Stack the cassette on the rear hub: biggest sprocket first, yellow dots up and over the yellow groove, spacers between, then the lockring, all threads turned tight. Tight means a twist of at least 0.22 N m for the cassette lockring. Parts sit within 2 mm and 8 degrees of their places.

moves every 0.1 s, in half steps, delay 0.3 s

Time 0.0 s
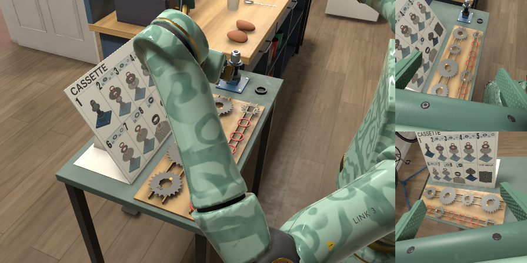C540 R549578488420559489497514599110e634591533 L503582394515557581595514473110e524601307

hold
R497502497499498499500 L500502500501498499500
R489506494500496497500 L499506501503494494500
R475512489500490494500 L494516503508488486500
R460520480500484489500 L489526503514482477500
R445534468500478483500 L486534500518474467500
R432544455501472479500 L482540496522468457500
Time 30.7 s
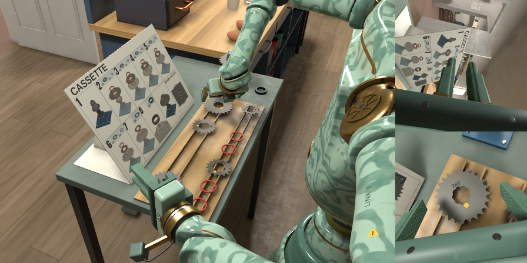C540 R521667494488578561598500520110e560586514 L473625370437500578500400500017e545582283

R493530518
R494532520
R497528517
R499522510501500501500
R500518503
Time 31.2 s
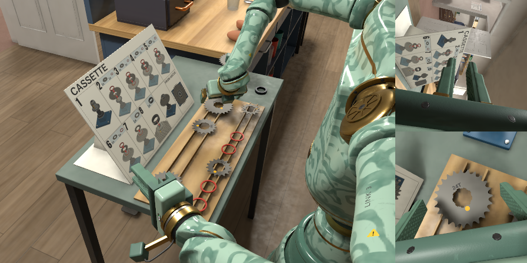C540 R519672497488578561598499520110e560590514 L473625370437500578500400500017e545582283

hold
hold
R501500499499500501484
hold
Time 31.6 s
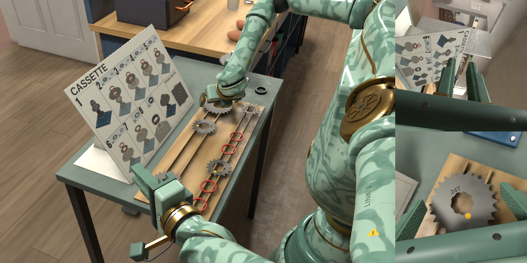C540 R519676499487577562598500520110e560593514 L473625370437500578500400500017e545582283

hold
hold
hold
hold
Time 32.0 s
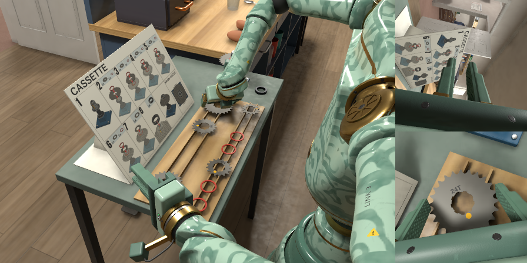C540 R519676499487578562598501520097e561593514 L473625370437500578500400500017e545582283

R501474501
R501444504
R500418506500498500500
R501402507501498499500
R503394508501496499500
R504398513500494500500
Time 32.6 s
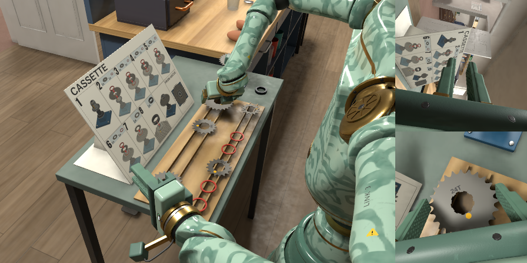C540 R519665499486578561598501521097e562585517 L473625370437500578500400500017e545582283

R511424534500486500500
R520456556500474500500
R526480571500468500500
R526494573500464500500
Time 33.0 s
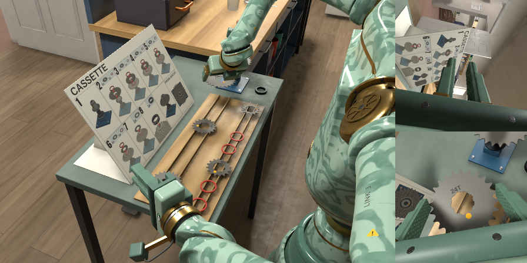C540 R520645503482578560596500528097e570571522 L473625369437500578500400500017e545582283

R526500573500464500500
R529502573500464500500
R530500572500464500500
R529500571499464501500
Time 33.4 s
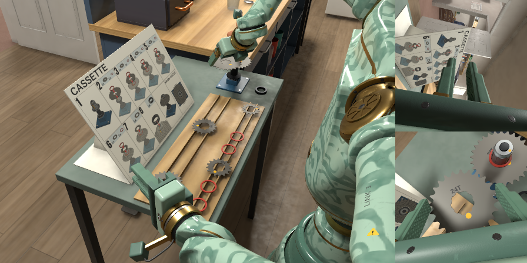C540 R526643519468578554585500552097e591570536 L473625370437500578500400500017e545582283

R524500564500466503500
R521502555501472501500e599544514
R516508535501482501500e561536504
R509514517e528522500
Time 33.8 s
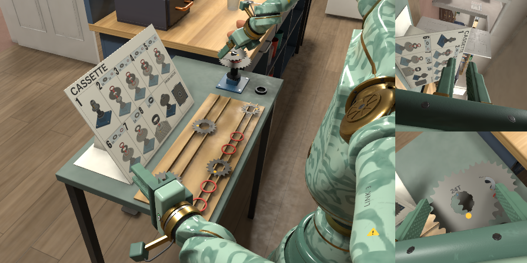C540 R531643533456578544570500571097e617576544 L473625370437500578500400500017e545582283

R503508506500498500500
hold
hold
R501500499
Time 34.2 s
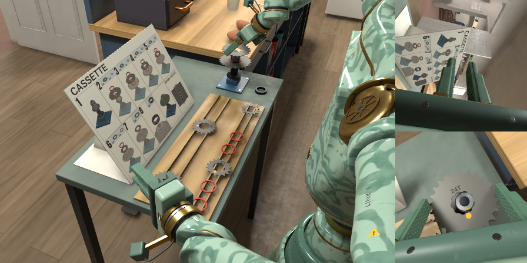C540 R534645540450578539562500579097e626581544 L473625370437500578500400500017e545582282

R500500500
R499502501
R499504504
R500508503
R501510501
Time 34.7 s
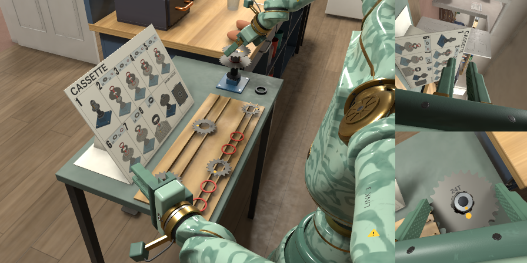C540 R534646540450578539562500579097e625581544 L473625370437500578500400500017e545582283

R501510499
R501508499
R501510499
R501512501
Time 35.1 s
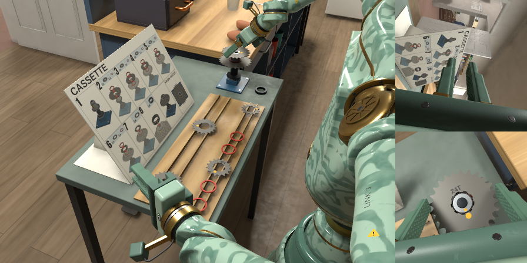C540 R533648541450578539562500579097e625582544 L473625370437500578500400500017e545582283

R501514501
R501516499
R501520499e497514500
R500518500e497516500
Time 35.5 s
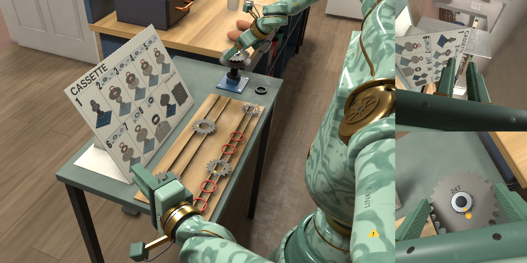C540 R533650541450578539562500579097e624583544 L473625370437500578500400500017e545582282

R501510501
R501502499
hold
hold
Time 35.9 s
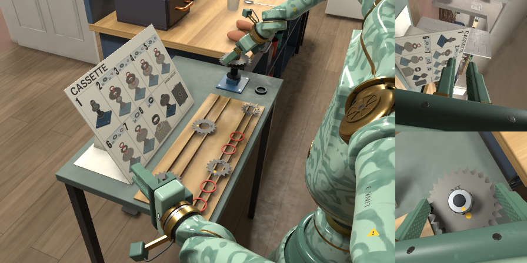C540 R533654541451578539562500579097e624585544 L473625370437500578500400500017e545582283

R500500500500500500513
hold
hold
hold
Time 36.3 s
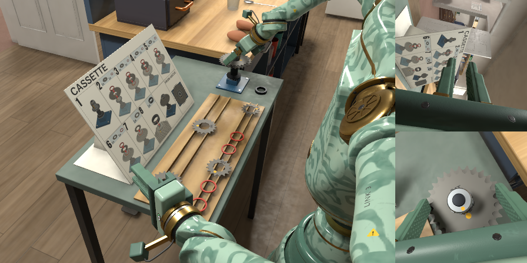C540 R533655541450578539562500579110e624585544 L473625370437500578500400500017e545582283

R503494500
R508476494
R515454484500498500460
R517446469500492500460
R514452452499482499460
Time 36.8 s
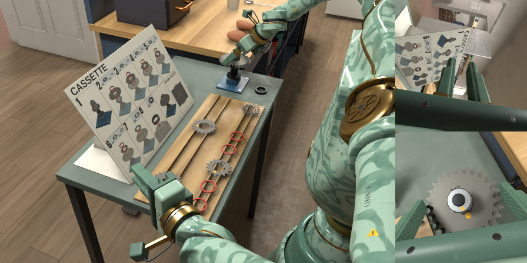C540 R534653540450578539562500579110e625585544 L473625370437500578500400500017e545582283

R504472431499466499473
R495492414500452500500
R493502405499446501500
R493506402497446500500e487494501
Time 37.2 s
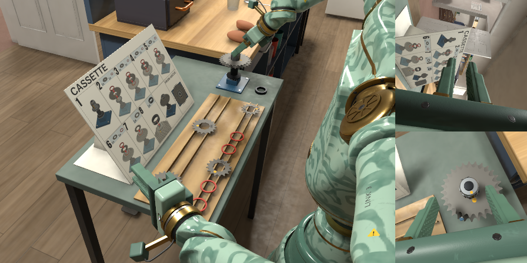C540 R537643530446578531549500587053e630584544 L473625370437500578500400500017e545582283

R494510404499446499500
R494518404500444500500
R495530402497444500500
R498536402497446500500
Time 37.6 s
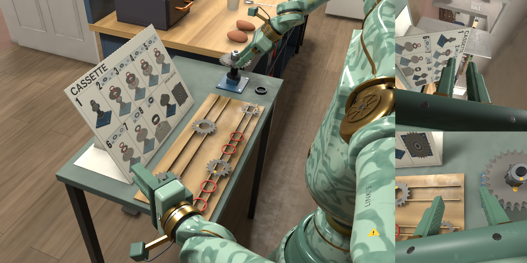C540 R535644509438578508512499599053e628583544 L473625370437500578500400500017e545582283

R500540404497446500500
R500544404500446500500
R500546404500444500500e434528493
R501544405497444500500e431528488
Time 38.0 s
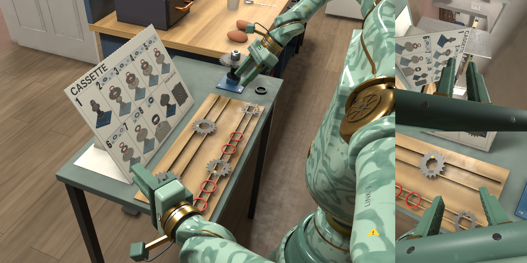C540 R534652488441579482471500596053e618585544 L473625370437500578500400500017e545582283

R504542408497448500500e422516482
R503540415500452500500
R503530435500462500500
R503520458497476500500
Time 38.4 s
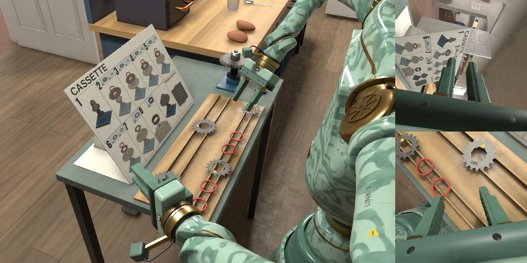C540 R534662468453579461436500577053e602589542 L473625370437500578500400501017e545582283

R503510480499488501500
R501502493500496500500
hold
R500500500
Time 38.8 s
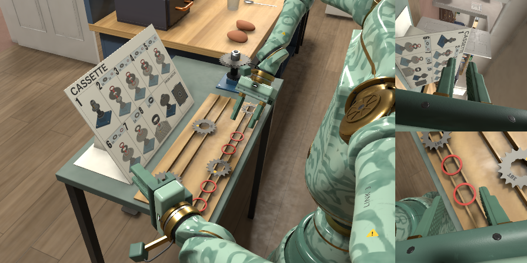C540 R534667458461579452422500562053e592590538 L473625370437500578500400500017e545582283

hold
hold
R491516494
R486532489500498500500
R484534487
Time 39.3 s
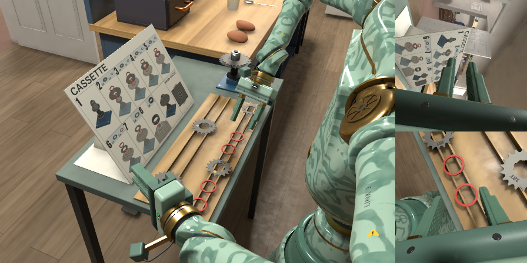C540 R534667458462579452422500562053e591590538 L473625370437500578500400500017e545582283

R487530490
R493524496
R500518500
hold
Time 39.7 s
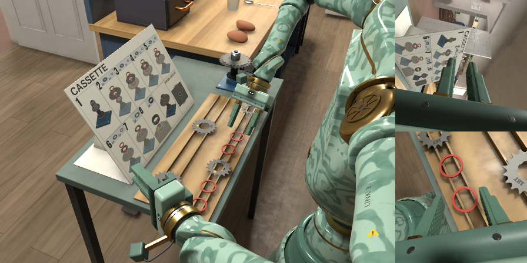C540 R531673456462579451421500561053e587596535 L473625370437500578500400500017e545582283

R500502500
hold
R500500500500500500486
hold
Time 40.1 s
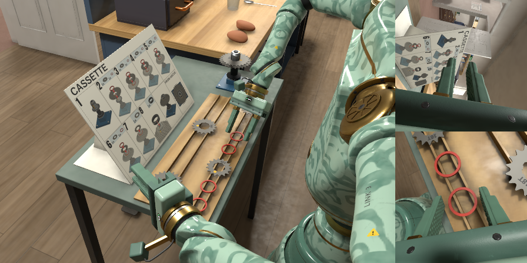C540 R531676455462579451421500562053e587598535 L473625370437500578500400500017e545582283

hold
hold
hold
hold
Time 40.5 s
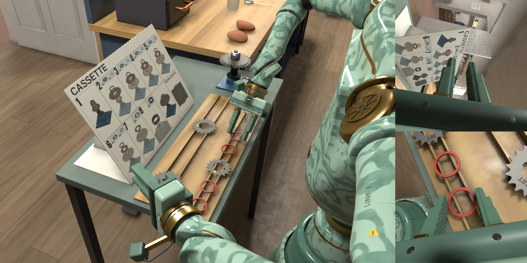C540 R531676455462579451421500562041e586598535 L473625370437500578500400500017e545582283

R500474503e500478503
R501448513500502500500e507452510
R502442547500508500500e537444522
R500448582500512500500e572458532
R502452606500514500500e596472534
R503454616500516500500e605484528
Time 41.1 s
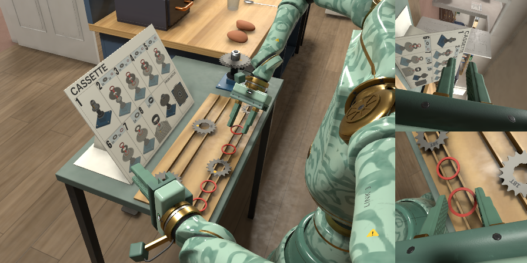C540 R531668460461579453423500564041e590590538 L473626370437500578500400500017e545582283

R503456619500516500500e602492519
R503456619500516500500
R503456619500516500500
R503456619501516499500
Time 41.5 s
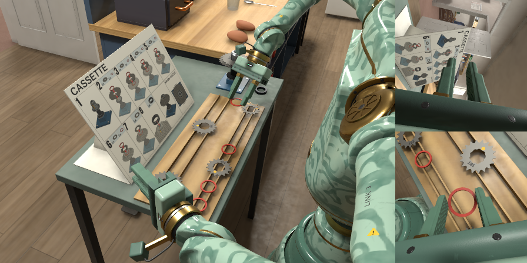C540 R532657484456579457430500572041e612585544 L473625370437500578500400500017e545582283

R503458619503516500500
R503462616503514500500
R505472606500514500500
R505482595500512500500
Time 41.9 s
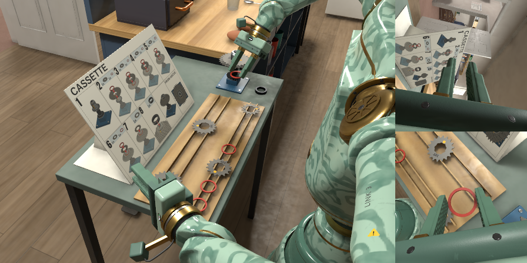C540 R532648509451579463439500580041e628585544 L473625370437500578500400500017e545582283

R503494588501512499500
R503502579501512499500
R503508554
R502510530500504500500
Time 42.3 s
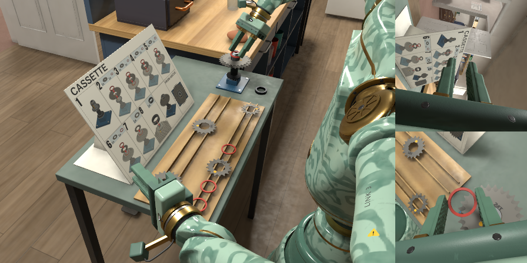C540 R533643533447579468448500585041e633585544 L473625370437500578500400500017e545582283

R501508513
hold
hold
hold
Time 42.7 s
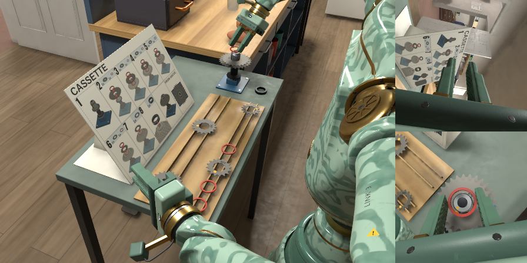C540 R533645539447579469450500587041e633586544 L473625370437500578500400500017e545582283

hold
R500502497
R500506494
R501510496
R501512499
R500512500
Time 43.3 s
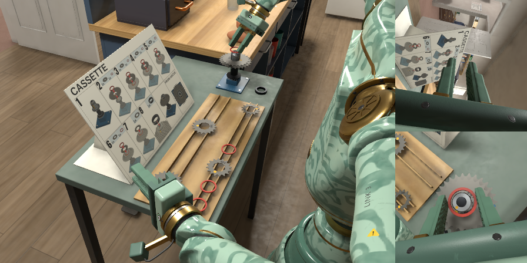C540 R533646538447579469450500587041e633586544 L473625370437500578500400500017e545582283

R500512500
R500514500
R501516499e493496501
R501518499
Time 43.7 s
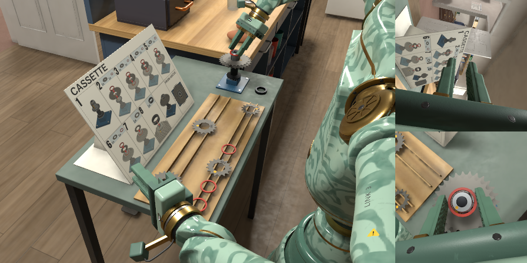C540 R533649538447579469450500587041e632587544 L473625370437500578500400500017e545582283

R501518501501500501500
R501514501
hold
hold
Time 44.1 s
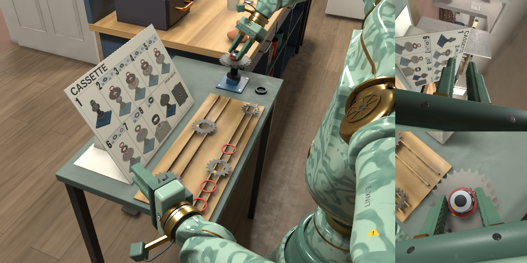C540 R533653538446579469450500587041e631587544 L473625370437500578500400500017e545582283

hold
R501498499500500500512
hold
R500500500
hold
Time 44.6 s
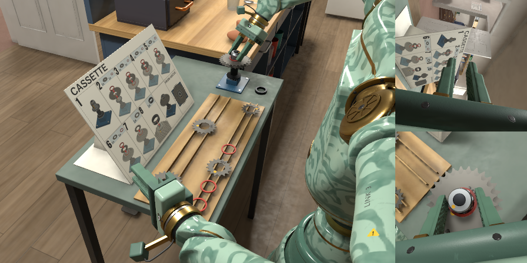C540 R534653538446579469450500587053e631587544 L473625370437500578500400500017e545582283

R506486503
R514460508
R511448491500498500540
R496454459500492500540
R476472422500488500540
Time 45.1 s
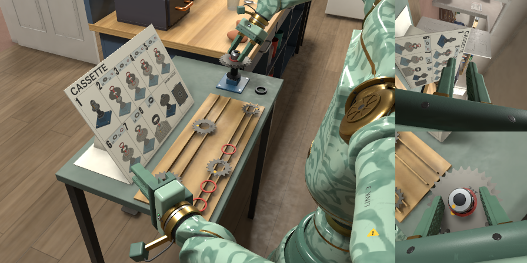C540 R534651539446579469450500587053e633586544 L473625370437500578500400500017e545582283

R459490394499484501512
R450502380499482501500e435488506
R450508377499482501500e417484502
R450512377497482503500e412486498
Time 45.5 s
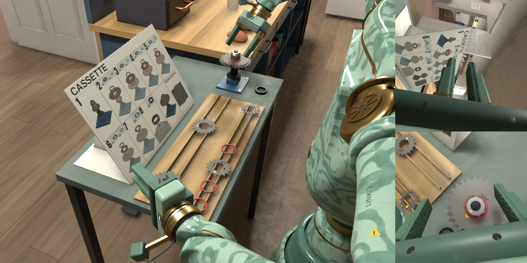C540 R532643527448579466445499583099e630585544 L473625370437500578500400500017e545582283

R451518376497482503500e402492490
R451522376499482501500
R450520377497484503500
R449520379497484503500
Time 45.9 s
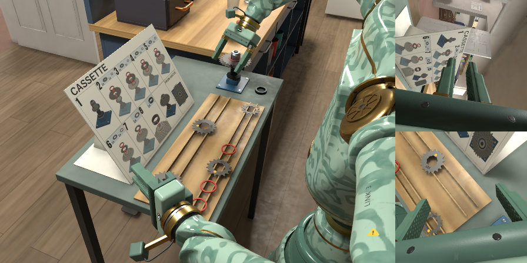C540 R521646500453578459434500575098e611582543 L473625370437500578500400500017e545582283

R450520380499482501500e388506454
R450520377499482501500e389508444
R450522380497484503500e399518437
R450520380497484503500e406524430
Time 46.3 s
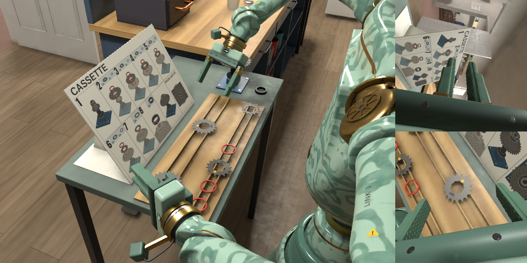C540 R510650474458577452425500566098e587583536 L473625370437500578500400501017e545582283

R450522380497482503500e411528420
R449524379497482503500e419534414
R449522381500484503500e429540407
R451528387500486503500e440546404
